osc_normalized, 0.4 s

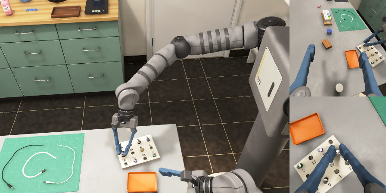R 637 104 50, 9 49 -86, 98 -17 0, 10. L 489 358 223, 80 -20 -57, -25 -97 0, 124. Camera 498 745 1028, 4 -70 -71, -100 -4 -2

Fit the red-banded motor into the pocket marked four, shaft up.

[0.000, 0.000, -0.020, 0.000, 0.000, 0.000, 1.00, 0.000, 0.000, 0.000, 0.000, 0.000, 0.000, -1.00]
